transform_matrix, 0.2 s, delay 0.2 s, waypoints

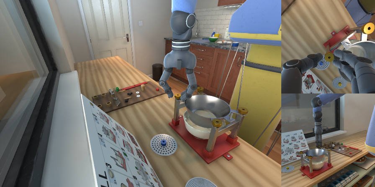R 662 -69 176, -1 0 -100, -66 75 1, 28, tips 0 -26 177, 15 25 177, -15 25 178. Base. Camera 1030 261 455, -44 -75 -49, -84 54 -6
matrix: -0.754 -0.657 -0.007 0.662 -0.657 0.754 0.002 -0.069 0.004 0.006 -1.000 0.176; gripper: 0.028; thumb: 0.000 -0.026 0.177; index: 0.015 0.025 0.177; middle: -0.015 0.025 0.178
base: 0.000 0.000 0.000

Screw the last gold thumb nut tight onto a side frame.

matrix: -0.413 -0.911 -0.008 0.663 -0.911 0.413 0.000 -0.067 0.003 0.007 -1.000 0.177; gripper: 0.027; thumb: 0.000 -0.025 0.176; middle: -0.015 0.024 0.178
